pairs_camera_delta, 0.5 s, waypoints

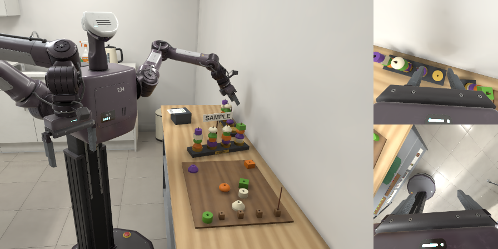R -314 82 775, -4 92 39, -62 28 -73, 110. L 283 -137 1640, 52 70 49, 31 38 -87, 60. Base. Camera 702, 3 -92 -38

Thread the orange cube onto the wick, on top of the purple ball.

R: position x=+0 y=+0 z=+0 rotation rx=+0.0 ry=+0.0 rz=-0.1 | L: position x=+12 y=+54 z=-138 rotation rx=-1.3 ry=+31.0 rz=+13.1 | base forward=+0 left=+0 turn_left=+0.0
